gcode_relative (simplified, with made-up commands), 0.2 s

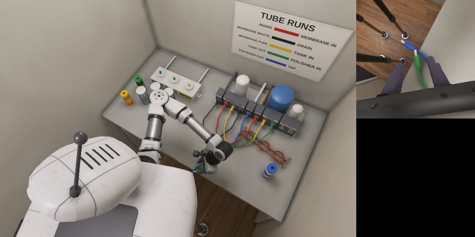R 393 -161 891, -15 46 -87, 95 30 0, 44. Base. Camera 105 -271 1993, 43 22 -87, 20 -97 -15

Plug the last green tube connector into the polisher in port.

G91 G1 X-0.1 Y0.1 Z-1.1 A0.0 B0.0 C-0.2 S22.9
